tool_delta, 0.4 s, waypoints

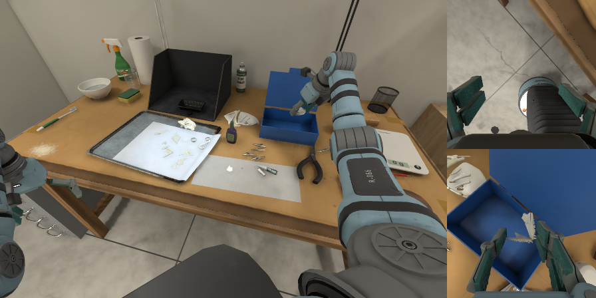R 292 388 637, -7 87 48, 89 -17 43, 51. L -453 456 266, 0 100 0, 86 0 51, 120. Camera 495, 0 68 73, 100 0 0

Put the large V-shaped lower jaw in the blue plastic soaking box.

R490495518500501500494 L500500501
